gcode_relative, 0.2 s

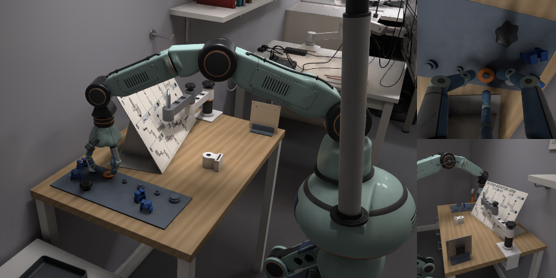R 604 231 827, 0 0 -100, 94 -33 0, 45, tips 0 -31 146, 26 15 147, -26 15 147. Base. Camera -130 1076 1529, 37 -80 -48, -90 -44 5

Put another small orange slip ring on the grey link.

G91 G1 X-1.4 Y0.1 Z-10.0 A0.0 B0.0 C-0.5 S44.6
